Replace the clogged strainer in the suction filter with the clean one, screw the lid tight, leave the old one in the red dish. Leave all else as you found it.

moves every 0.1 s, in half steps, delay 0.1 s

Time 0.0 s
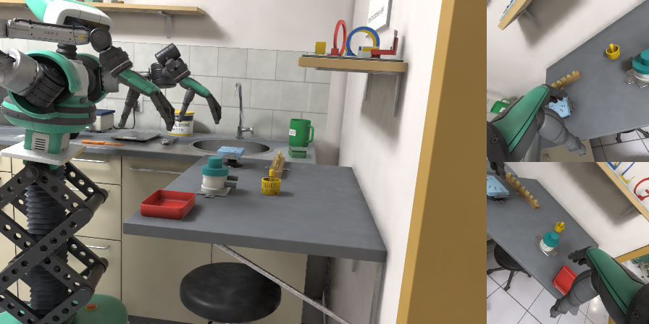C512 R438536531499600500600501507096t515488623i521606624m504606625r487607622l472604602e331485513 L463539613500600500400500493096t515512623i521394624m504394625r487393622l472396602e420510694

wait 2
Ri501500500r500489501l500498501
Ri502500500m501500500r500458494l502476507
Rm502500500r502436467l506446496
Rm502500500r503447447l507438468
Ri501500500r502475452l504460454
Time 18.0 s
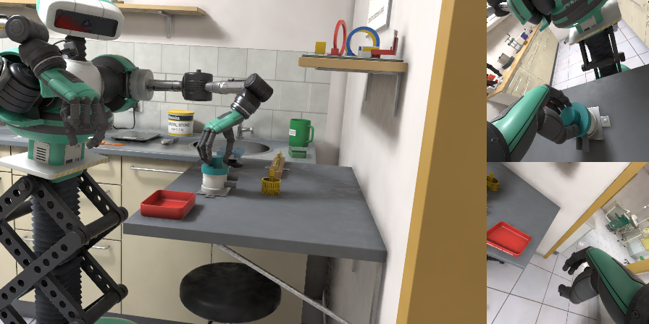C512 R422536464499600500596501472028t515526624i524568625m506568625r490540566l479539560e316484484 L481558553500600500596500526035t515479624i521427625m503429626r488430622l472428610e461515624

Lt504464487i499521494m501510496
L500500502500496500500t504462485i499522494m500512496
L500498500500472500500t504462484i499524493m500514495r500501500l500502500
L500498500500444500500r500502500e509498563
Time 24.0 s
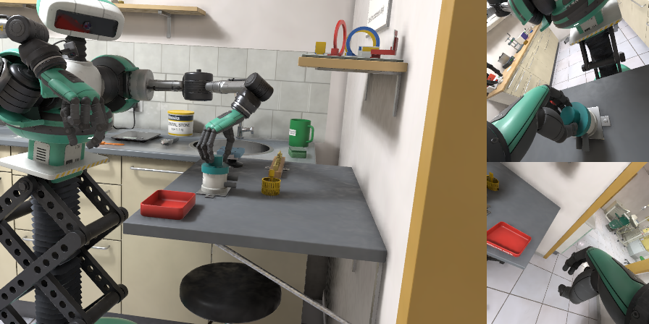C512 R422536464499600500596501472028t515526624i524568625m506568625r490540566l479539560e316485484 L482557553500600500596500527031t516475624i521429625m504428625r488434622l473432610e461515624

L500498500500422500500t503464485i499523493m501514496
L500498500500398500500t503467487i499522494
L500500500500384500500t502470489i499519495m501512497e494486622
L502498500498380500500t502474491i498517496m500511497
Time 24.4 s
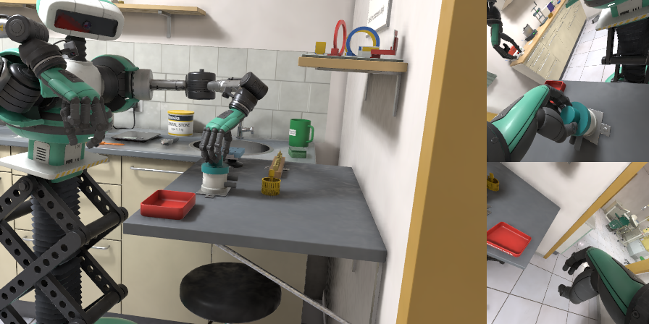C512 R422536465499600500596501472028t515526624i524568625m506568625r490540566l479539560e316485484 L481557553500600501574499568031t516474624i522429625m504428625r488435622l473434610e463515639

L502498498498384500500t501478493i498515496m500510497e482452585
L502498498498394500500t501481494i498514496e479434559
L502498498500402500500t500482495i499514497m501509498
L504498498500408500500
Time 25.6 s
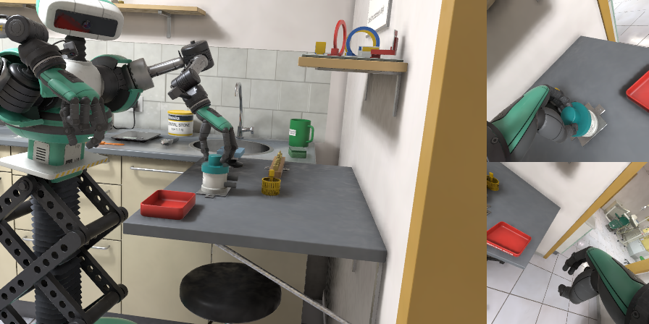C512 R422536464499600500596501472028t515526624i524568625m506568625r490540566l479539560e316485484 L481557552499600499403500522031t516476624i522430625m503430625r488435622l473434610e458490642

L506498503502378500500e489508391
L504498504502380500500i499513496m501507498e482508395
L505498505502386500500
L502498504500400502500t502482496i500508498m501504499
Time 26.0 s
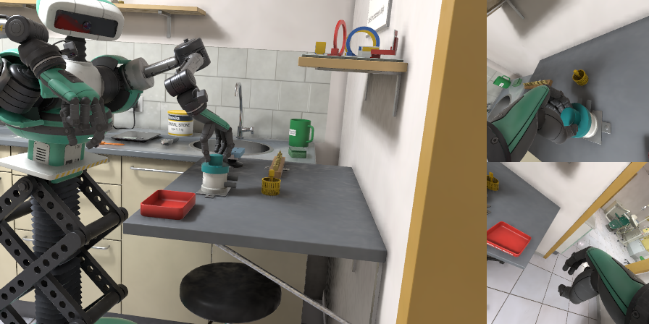C512 R422536464499600500596501472028t515526624i524568625m506568625r490540566l479539560e316485484 L482557552500600500418500443031t515477624i521431625m503430625r488435622l473434610e455490621

L502498504500426502500t501496500i500502500m500501500
L502498504500452502500t501501500i500499500m499500500r500499500l500499500e499528474
L500500504500476500500t501501500i499498500m500499500r500498500l500498500
Lt502501500i500497500m500498500r500497500l500497500
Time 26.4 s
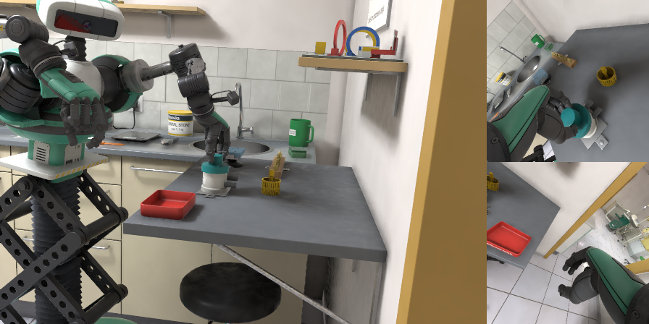C512 R422536464499600500596501472028t515526624i524568625m506568625r490540566l479539560e316485484 L482557552500600500458501409034t513480625i522431625m503430626r488435622l473434610e453496611

Lt502501500i500497500m500497500r500497500l500497500
L500500500t502503500i500495500m500495500r500492500l500492500
Lr500491500l500490500
Lt500501500
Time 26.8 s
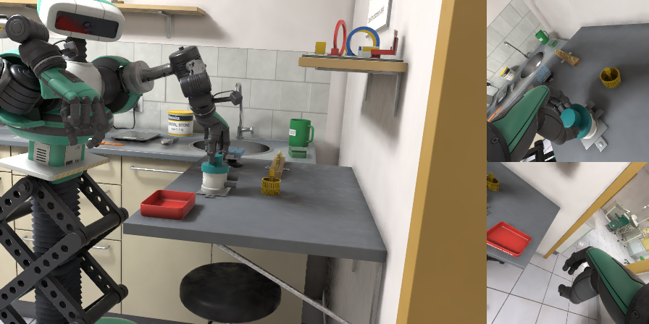C512 R422536465499600500596501472028t515526624i524568625m506568625r490540566l479539560e316486484 L482557553501600500462501408040t515482625i521427625m503427626r488431622l473429610e454497610

L500500500500514502500t500499500m501499500
L498500500500534502500
L498500500498560500500
L498498500498582500500
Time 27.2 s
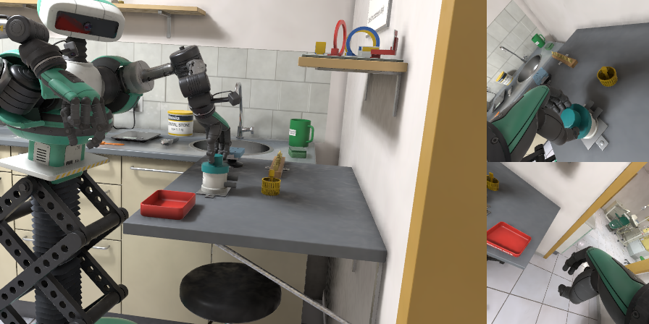C512 R422536464499600500596501472028t515526624i524568625m506568625r490540566l479539560e316486484 L482557553500600501453500412044t515483625i521424625m504424626r488423622l473421610e454496612

L498498500500602500500e513472573
L498498500500614500500
L498500500500618500500e510482604
L498502500500620500500
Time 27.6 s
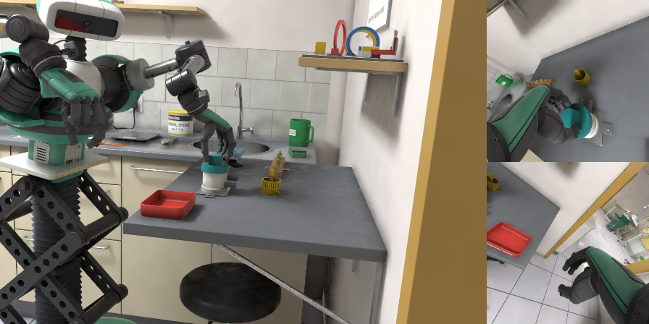C512 R422535464500600500596500472028t515526624i524568625m506568625r490540566l479539560e316485484 L482556552500600500409500459043t515483625i521424625m504424626r488423622l473421610e457491626

L498500500498620500500e505510610
L498498500498620500500
L498500502498616500500e497526595
L498500502498610500500
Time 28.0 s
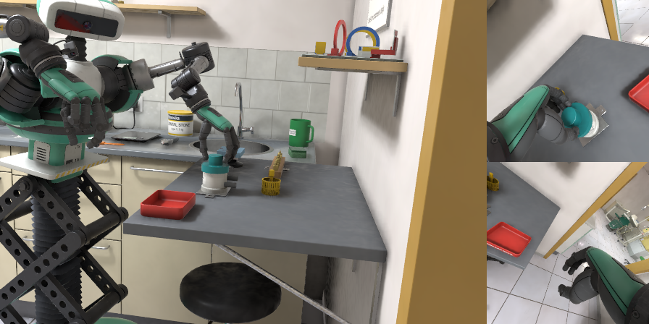C512 R422536464499600500596501472028t515526624i524568625m506568625r490540566l479539560e316485484 L482557552500600501405500530043t515483625i521424625m504424626r488423622l473421610e458493647

L500500502498602500500
L504500502498596500500
L504500502498592502500
L504500502498596502500
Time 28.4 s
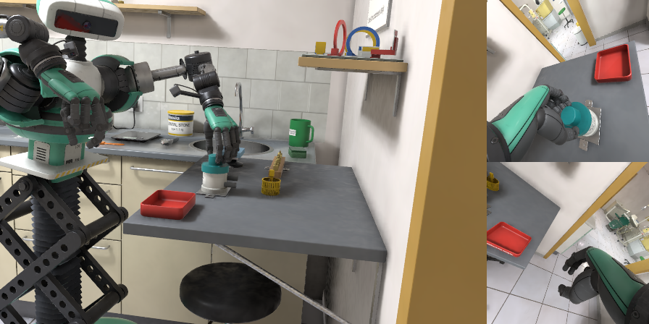C512 R422536465499600500596501472028t515526624i524568625m506568625r490540566l479539560e316485484 L481557553501600501451500587043t515483625i521424625m504424626r488423622l473421610e458500658

L502500500500600502500
L502502500500606500500
L500502500500614500500
L500502500500618500500e513528402
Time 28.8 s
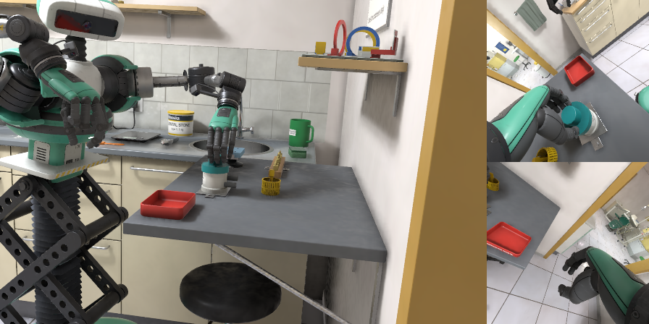C512 R422536465499600500596501472028t515526624i524568625m506568625r490540566l479539560e316485484 L482557553500600501524499597043t515483625i521424625m504424626r488423622l473421610e461512654

L500500500500618500500
L500498500500604500500
L500500500500584500500
L500500502502556498500t500494500i500505500m500506500r500505500l500503500
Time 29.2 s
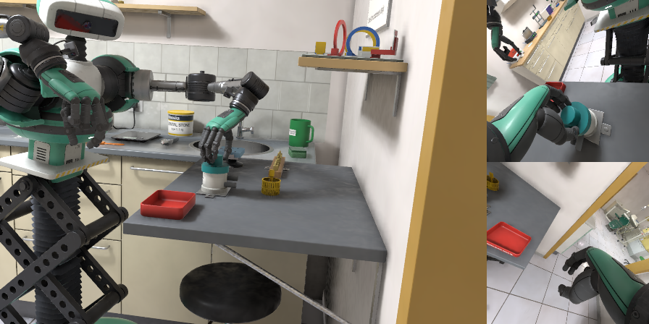C512 R422536464499600500596501472028t515526624i524568625m506568625r490540566l479539560e316485484 L482557553499600500586501552044t515483625i521424625m504424626r488423622l473421610e463516633

L500500502502530498500l500509500
L500498502502512498500i500505500r500505500
Lt499500500i500501500m500501500r500506500l500503499e500490496
Lt501485496i500508498m500504498r500505500l500503499
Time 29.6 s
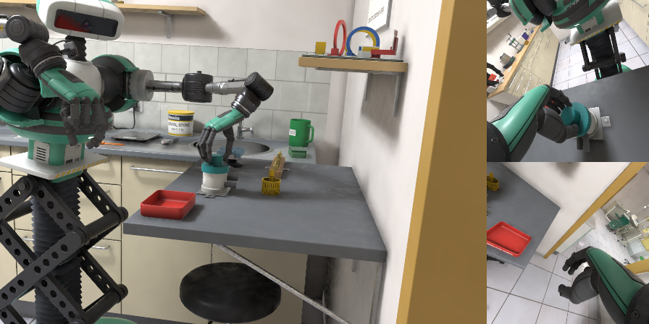C512 R422536464499600500596501472028t515526624i524568625m506568625r490540566l479539560e316485484 L481557553500600500596501527036t515478625i521427626m504428626r488428622l472428610e461516624

Lt503469490i499516496m500509497
Lt504459483i499522493m500512496
Lt504461484i499522493
Li499524493m501514496r500502500l500502500
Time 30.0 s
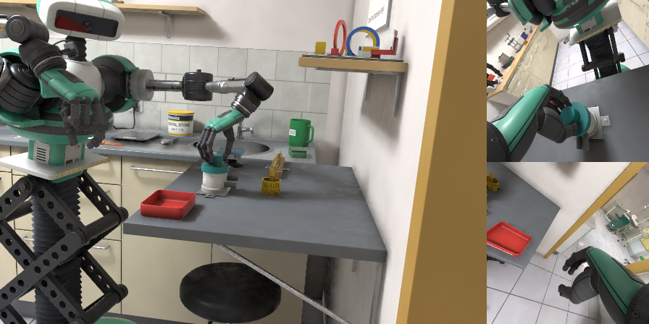C512 R422536464499600500596501472028t515526624i524568625m506568625r490540566l479539560e316485484 L482557553500600500596500527031t515475624i521428625m504428625r488433622l472431609e461515624

hold
Lt505464485i499523493
Lt504467487i500521494m501513496
Lt504471490i500518495m501511496
Lt503474492i499516496m500510497
Lt503476493i499516496
L498498502500496500500t503478494i499515497
L498498500500474500500t503479494i499514497m501509498
L500498500500448500500
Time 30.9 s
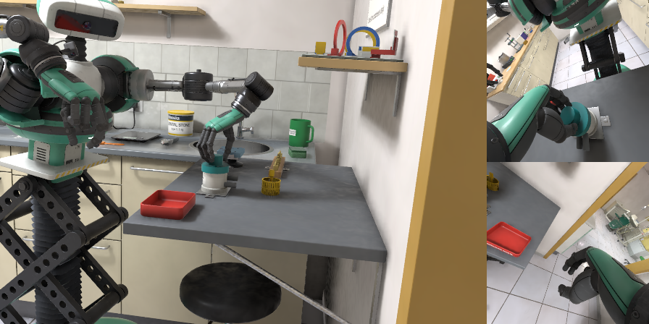C512 R422536464499600500596501472028t515526624i524568625m506568625r490540566l479539560e316485484 L482557553500600500596500527032t515476624i521428625m503429626r488435622l472433609e461515624

L500498500500420500500t503477493
L500498500500402500500t502475492i500515496m500509497e502496606
L500498500498392500500t502474492i500516496
L500498500498390500500e488476604
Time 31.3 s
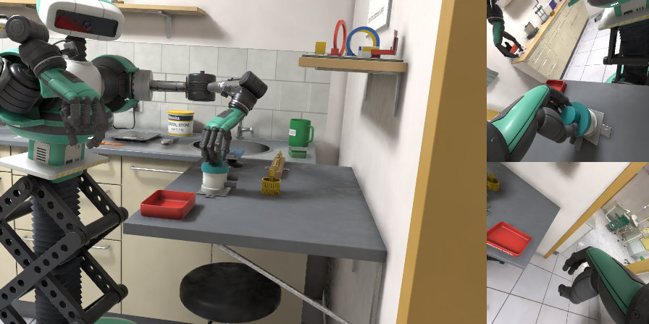C512 R422536465499600500596501472028t515526624i524568625m506568625r490540566l479539560e316485484 L481557553500600501572499569032t516476624i521428626m504429626r488435622l472433609e463516639

L500498498498392500500t502473492
L500498498498394500500m501509497e483450560
L500498498498398500500
L500498496500402500500t502474492
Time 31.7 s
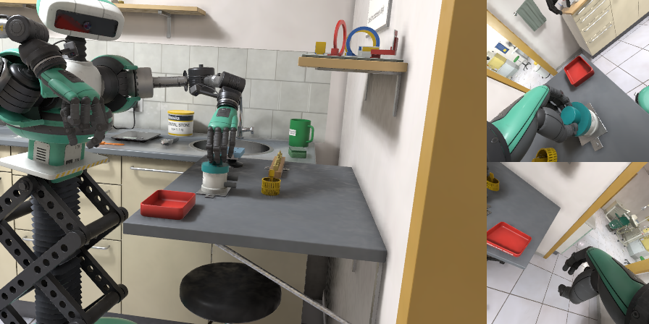C512 R422536465499600500596501472028t515526624i524568625m506568625r490540566l479539560e316485484 L481557553500600501507499600032t516476624i522428626m504429626r488435622l472433609e460509656

L500498496500404502500
L500498496500404500500e500468480
L500498496500400500500t502475492i499515496
L502498496500394500500
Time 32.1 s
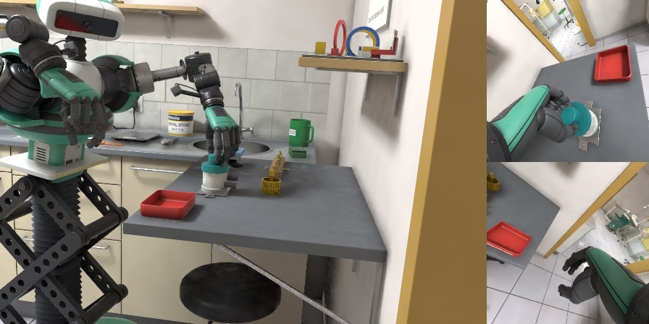C512 R422536465499600500596501472028t515526624i524568625m506568625r490540566l479539560e316485484 L481557553500600500443500582032t515476624i522429626m504429626r488435622l472433609e458499657

L502498496502390500500t503476492
L502498496502388500500t503475492e502474401
L502498496502388500500t503474492
L502498498502388500500t504472491i499515496e494490396
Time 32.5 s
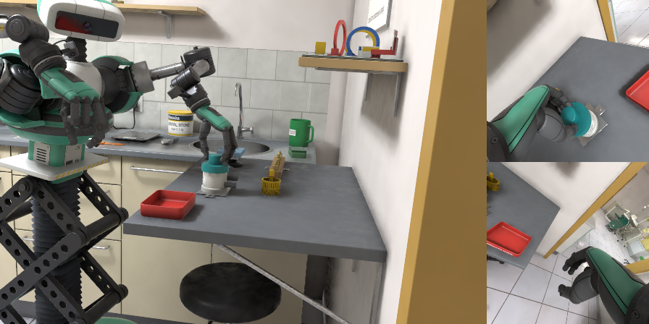C512 R422536465499600500596501472028t515526624i524568625m506568625r490540566l479539560e316485484 L481556552500600500403500523032t515476624i522429625m504429625r488435622l472433609e459495643

L502500498502388500500e488496397
L502498498502388502500e482500399
L502498500502388502500t504473491
L500498500500388502500e478516414
